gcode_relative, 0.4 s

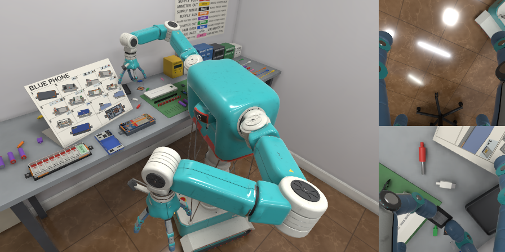R 360 -447 151, 1 0 -100, 22 -97 0, 18, tips 0 -16 111, 75 0 122, 0 15 112, -75 0 121. L 423 413 155, 0 0 -100, 0 -100 0, 126, tips 0 73 123, 73 0 123, 0 -73 123, -73 0 123. Base. Camera 500 718 729, -31 -72 -62, -93 36 6

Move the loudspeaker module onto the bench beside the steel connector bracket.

T1 G91 G1 X-14.3 Y-25.8 Z-10.5 A0.0 B0.1 C-2.3 S3.1
T1 M100 (thumb) 0.0 -1.9 1.1
T1 M100 (index) 1.8 0.0 -0.9
T1 M100 (middle) 0.0 3.0 2.4
T1 M100 (ring) -1.9 0.0 -0.9
